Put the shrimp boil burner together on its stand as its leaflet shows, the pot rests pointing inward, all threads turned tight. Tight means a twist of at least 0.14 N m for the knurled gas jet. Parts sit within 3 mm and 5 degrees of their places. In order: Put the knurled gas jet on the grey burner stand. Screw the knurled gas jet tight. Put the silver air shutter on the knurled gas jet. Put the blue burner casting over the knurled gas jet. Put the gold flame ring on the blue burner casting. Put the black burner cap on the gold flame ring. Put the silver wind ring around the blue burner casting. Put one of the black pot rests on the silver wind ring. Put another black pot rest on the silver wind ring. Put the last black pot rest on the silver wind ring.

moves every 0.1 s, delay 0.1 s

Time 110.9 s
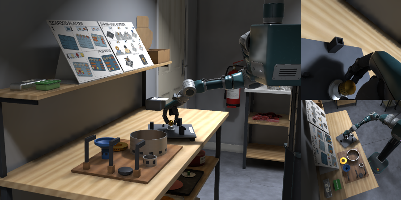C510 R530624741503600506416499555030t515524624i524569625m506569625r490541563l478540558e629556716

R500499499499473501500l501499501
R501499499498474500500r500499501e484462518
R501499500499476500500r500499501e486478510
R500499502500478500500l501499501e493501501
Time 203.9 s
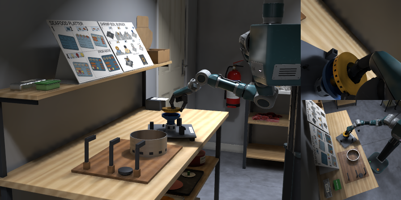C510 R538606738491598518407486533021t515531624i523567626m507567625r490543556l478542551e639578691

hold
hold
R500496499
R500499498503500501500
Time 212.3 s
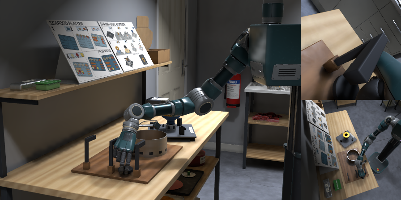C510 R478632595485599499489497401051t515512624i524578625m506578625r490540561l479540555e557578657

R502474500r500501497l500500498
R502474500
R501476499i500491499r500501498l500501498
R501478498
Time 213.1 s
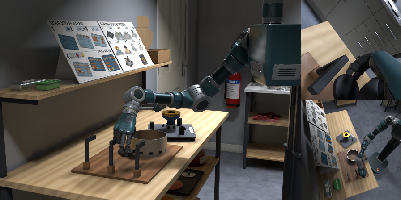C510 R478615595484599499489497401051t515512624i525578625m506578625r490542556l478541551e555576661

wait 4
R502499499
hold
hold
hold
R505494511500504500500
R510490524500508500500e514506518
R515489537500512500500
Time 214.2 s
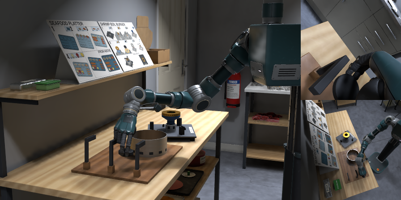C510 R478615597485599500486498401051t515512624i525578625m506578625r490542556l478541551e556576663

R518490544500515500500
R519491549500517500500
R519491549500517499500
R519492549500517499500
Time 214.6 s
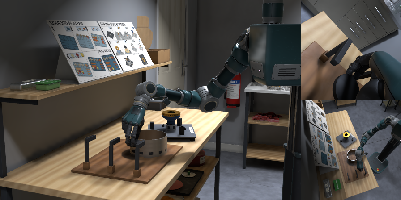C510 R485611616485599503465497406051t515512624i525578625m506578625r490542556l478541551e568579677

R519492549501517500500
R520493550501517500500e535498528
R520493550500517500500
R519493549500517499500
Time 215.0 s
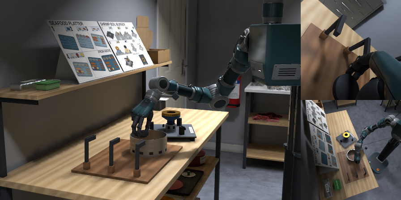C510 R493608639486599506442497418051t515512624i525578625m506578625r490542556l478541551e583579691

R518493549500517499500
R519494550500517500500
R519494550501517500500e535491517
R519494550501517500500
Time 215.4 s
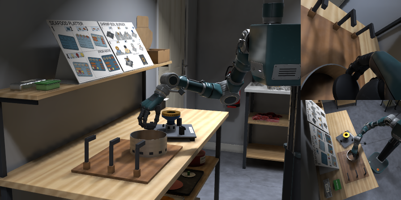C510 R501606661489599509423497436051t515512624i525578625m506578625r490542556l478541551e599575702

R519494550500517499500
R519494550500517499500
R518494550501517500500
R518495550501517500500
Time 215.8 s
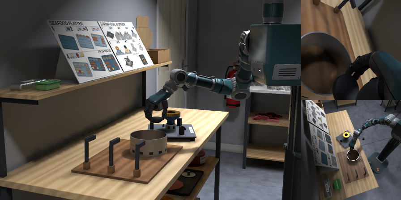C510 R509603684492599511409497458051t515512624i525578625m506578625r490542556l478541551e613571707

R519495550500518500500
R519495550500518500500e520500496
R519496550501517499500
R518497550501517499500
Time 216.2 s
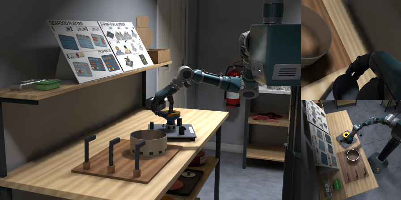C510 R517602706494599513401497483051t515512624i525578625m506578625r490542556l478541551e623570707

R518496551500517500500
R518497550500517500500
R517498546500516500500
R514500536501513500500
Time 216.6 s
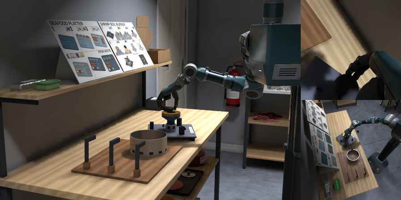C510 R525601729498599513400497509051t515512624i525578625m506578625r490542556l478541551e629569706

R509502524501509500500t502517498i498491499r500501499
R505501511
hold
hold
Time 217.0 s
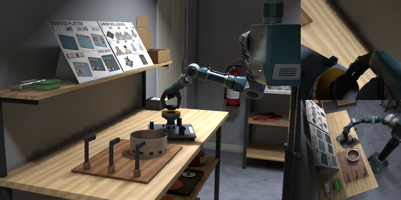C510 R529602741500599513403497523051t515512624i524578625m506578625r490543556l478542551e630570705

hold
R500499499
R500500499500501500500
R500505499
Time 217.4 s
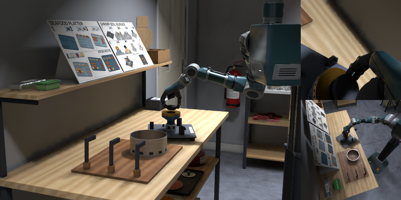C510 R529602741500599514403497522051t516512624i524578625m506578625r490543556l478542551e630570705

R499510499
R500511499
R500508499
R501504499499500500500t500517498m500493499
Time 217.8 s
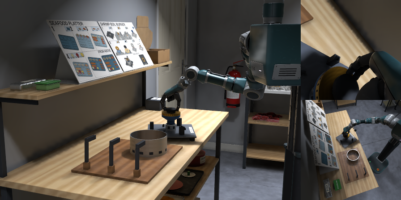C510 R529606741501599513403497523051t516512624i524578625m506578625r490543556l478542551e629571704

hold
hold
hold
R501502499501499500500t500512499i500493499m500494499
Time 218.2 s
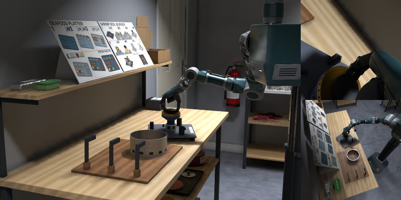C510 R529607741501599512403498523051t515512624i524578626m506578625r490543556l478542551e629571704

Rt500504500i500498500m500498500
R501501499t500499500i500501500m500501500
Rt500499500i499501500m500501500
R501501499500499501500t500498500i500502500m500502500
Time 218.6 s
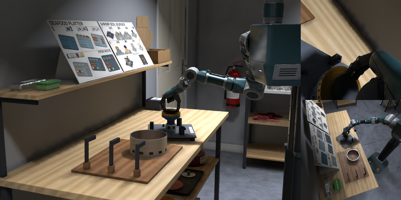C510 R529607741501599513403498522054t515511624i524580626m506580626r490543556l478542551e629571704

Rt500497500i500502500m500502500
Rt500494500i500506500m500506500r500499501l500499501
Rt500490500i500508500m500508500r500499502
Rt501490500r500500505l500499504
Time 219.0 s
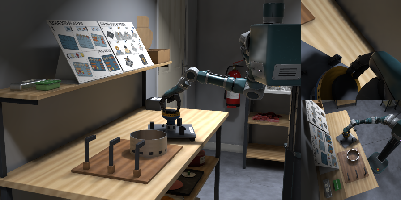C510 R529607741500599513402498522061t514508624i524584626m506584626r490542556l478541551e629571704

R502501499r500499504l501499504
R502499499t501494499i500504499m500504499r500499507l501499506
R501491499t500492499i500509499m500509499
R500483498t500492500i500510500m500510500r500499505l500500503
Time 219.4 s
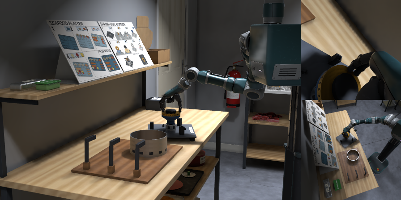C510 R529607741501599513402498522077t515499624i524591625m506590625r490541563l479539557e629571704

R500480498t500497500m500507500r500500502l500500502
R501483499r500500501
R501490499t500502500
hold
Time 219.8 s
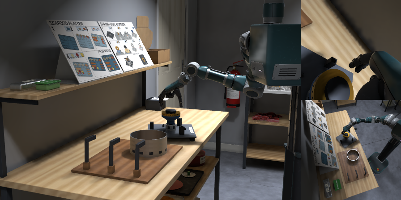C510 R529599741500599513402497522090t515494624i524600625m506599625r490540566l478539559e629569706

R500499499
hold
hold
hold
hold
R500499499
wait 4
Rt500499500i499502500m500501500r500500503l501499501
Rt500496499i498504499m499504500r499501525l502497513
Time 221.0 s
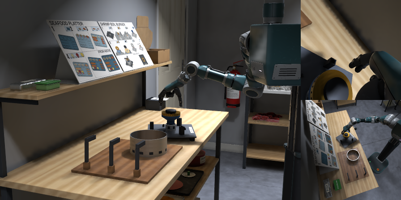C510 R529599741500599513402497522090t515494624i524600625m506599625r490540566l478539559e629568706

Rt500495499i497505499m498506500r497526550l499509538
Rt500495499i498504499m498506500r497553551l494540547
Rr498564529l492567528
Rr500539507l495552507
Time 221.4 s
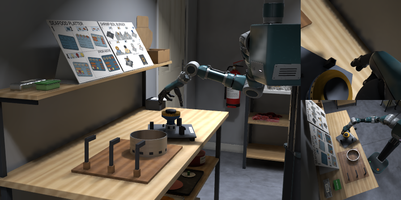C510 R529599741500599513402497522096t515489623i521605624m505605625r488562615l478547598e629568706

Rr501519498l499527495
Rr500507499l500509496
R499499494500497499500r500505499
R497499485499491498500
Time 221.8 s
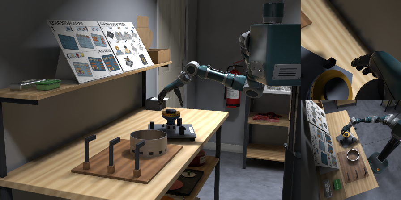C510 R529599741500599513402497522096t515488623i521606624m504606625r488605622l473601604e629568706

R495498474499484496500
R492498464499478495500
R490498457499474494500
R489498452499471493500
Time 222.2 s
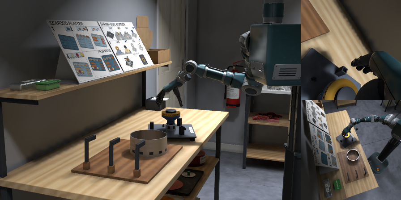C510 R526598731503599512400503500096t515488623i521606624m504606625r488607621l472603603e627565710

R488498449500469492500t500510501i500495501m500494500r500494500l500496502
R488499448501468492500t500516501i500489501m500489500r500488500l500491504
R489500448501469493500t500516501i500488501m500488500r500488500l500490505
R489500448502469493500t500513500i500488500m500488500r500488500l500490503e464486510
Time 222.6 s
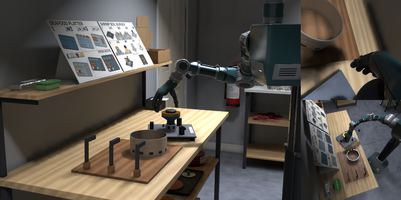C510 R521598710508599515411514456089t515497624i521600625m504601625r488601621l473598606e618558717

R489500448503469494500t500513500i500489500m500488500r500488500l500489501e459491505
R489501448503469494500t500514500i500489500m500488500r500488500l500488501e457498499
R490502448504469494500t500513500i500489500m500488500r500488500l500488500e455508490
R490503448505469495500t500510500i500488500m500488500r500488500l500489500
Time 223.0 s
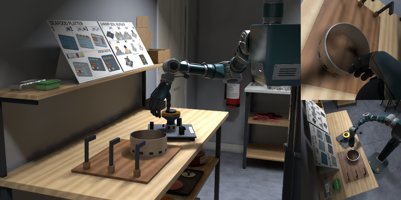C510 R516599688509597524443525422056t515514624i521585626m504585625r488585621l473582609e601553719

R490505448506470496500t500507500i500488500m500488500r500488500l500496500
R490506448506470497500t500501500i500494500m500495500r500495500l500497500
R490508449506470498500t500502500i500496500m500495500r500496500
R491511450506470499500t500503499i500497499m500499499
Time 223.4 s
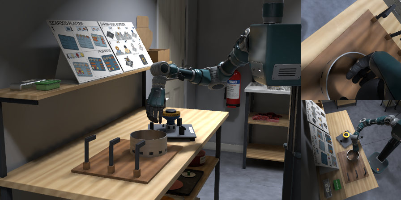C510 R511601666502594535485535408033t515523624i521571626m504572625r488572622l473574609e581561709

R492516454506473499500t500501500i500498500m500498500
R493520460506476500500t500502500i500497500
R496522470505482500500t501507499i500496500m500498500
R498521482502490501500t500499500i500501500m500499500
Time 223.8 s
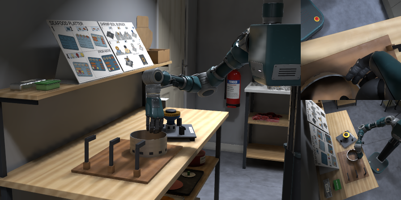C510 R507607647488590542524544413029t515525624i521569625m504570625r488570622l473572609e566566695

R500515492500496501500i500502500
R501507497
hold
R501500499500500500500
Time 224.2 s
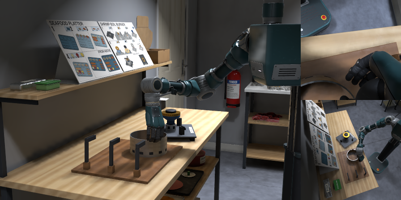C510 R506614642483589542532546417029t515525624i521569625m504569625r488570622l473572609e565568691

R501499499
R500504499
R499513500
R499518500
R499516500
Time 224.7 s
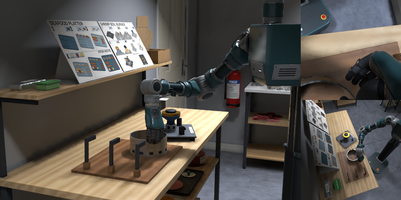C510 R505617642484589542532545417030t515524624i521569625m504569625r488570622l473572609e565569691

R500513499
R501512499
R501509499
hold
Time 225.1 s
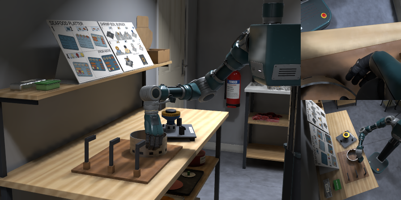C510 R505623642484589542532546417030t515524624i521569625m504569625r488570622l473572609e566570690

hold
Rt500502500i500497500m500497500r500497500l500497500
Rt500504500i500495500m500495500r500495500l500495500
Ri500495500r500495500
Rt500504500i500495500m500495500r500495500l500495500
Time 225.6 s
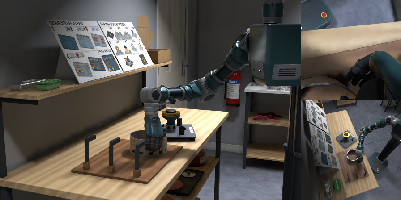C510 R505625642484589542532546417026t515526624i521567625m504566625r488567622l473570609e566571690

Rt500503500i500495500m500495500r500495500l500495500
Rt500503500i500495500m500495500r500495500l500495500
Rt500503500i500495500m500495500r500495500l500495500
Rt500504500i500494500m500495500r500495500l500495500
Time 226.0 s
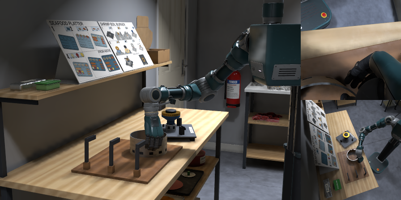C510 R505625642484589542532546417016t515530624i521560626m504560625r488561622l473564609e566571690

Rt500504500i500494500m500495500r500495500l500495500
Rt500504500i500494500m500495500r500495500l500495500
R501500499t500504500i500499499m500495500r500495500l500495500
Rt500501500i500498499m500498500r500495500l500495500
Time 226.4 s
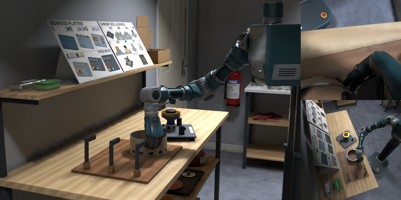C510 R505624642484589542532545417006t515534624i521555626m504554625r488555622l472557609e566571690

Rt501508498i499493498m500499499r500494500l500494500
Rt502517494i499489496m500497497
Rt502522491i499486494m500495496
R501500499501500500500i499486494
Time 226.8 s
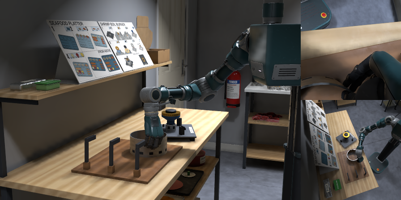C510 R505625642484589542532545417003t515536624i521554626m504553625r488549622l472551609e566571689

Ri499485494m500494497l500499500
Rt501518493
R501498500
R501491500
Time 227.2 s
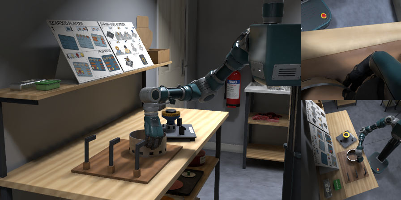C510 R505625642484589542532545417000t516538623i522554626m504554624r488548622l472549609e566571689

R501484500
R501480499
R502481498
R501487498
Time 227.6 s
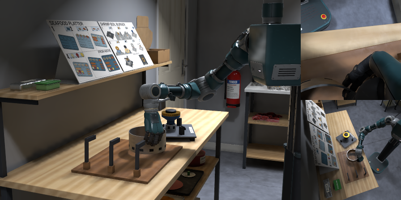C510 R505620642484589542532545417000t516538623i522553626m504554625r488548622l472549609e565569690

hold
hold
R501498499
R502496500502500501500
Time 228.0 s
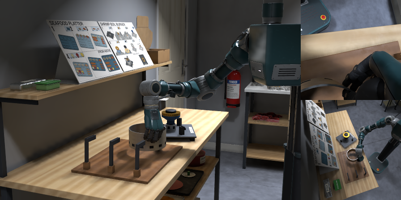C510 R505617642484589542532545417000t516538623i522553626m504554625r488548622l472549609e565569691

R503487506502502501500
R504478514502504501500
R506472526502508500500
R507470536501511500500
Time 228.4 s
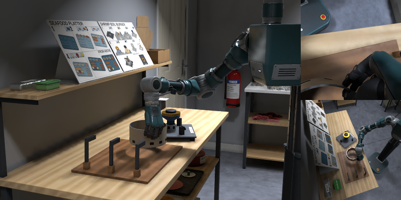C510 R505613645485589543529545416000t516538623i522553626m504554625r488548622l472549609e566567694

R508471543501513500500t501517494m501492497r501496498
R509474545501514501500e520485527
R509476546501514501500
R509478546501514500500t501518493r500499499
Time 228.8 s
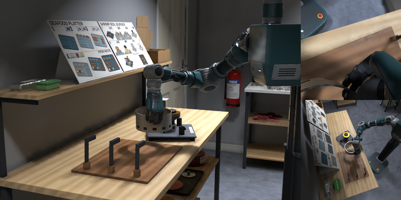C510 R509601664493589544513545411000t516538623i522553626m504553625r488546621l472549609e573560705

R509479547501514500500
R509481548501514500500
R509484549501515500500
R509486549501515500500
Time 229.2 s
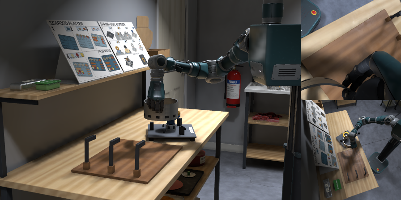C510 R512593685502590543494543410000t516538623i522553626m504553625r488546620l472549609e583551716

R510489549502515500500
R510492550502515500500
R509500549501514500500
R508511545501513500500
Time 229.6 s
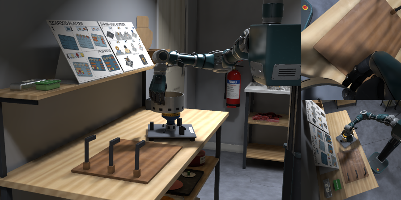C510 R516589707512590541473543414000t516538623i522553626m504553625r488546620l472549609e593539724

R506527531502509500500
R504538515502505500500
R502536503
R501526499
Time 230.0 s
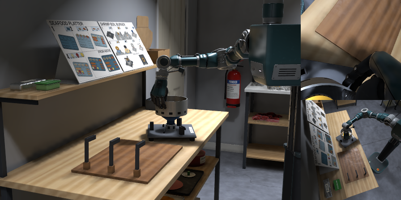C510 R519600722517591539461542418000t516538623i522553626m504553625r488546620l472549609e598538725

R501513498t500517493i498484493
hold
hold
hold
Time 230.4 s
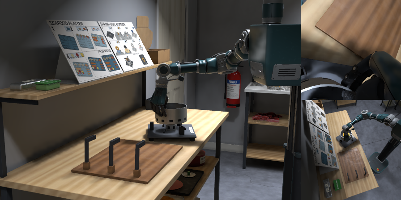C510 R519608722517591539461543418000t516538623i526552626m504553625r488546620l472549609e598542724

hold
hold
Ri493485493m500494497r501497499
R502497498
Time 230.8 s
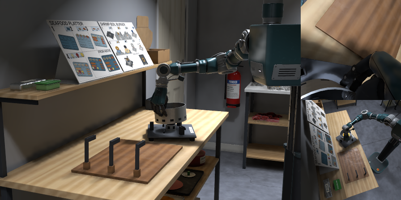C510 R519608722517590539461543418000t516537623i527551625m504552625r488547621l472549609e598542724

hold
R502497499t501518493i498487494
R502498499501500499500
R502498499r500501500
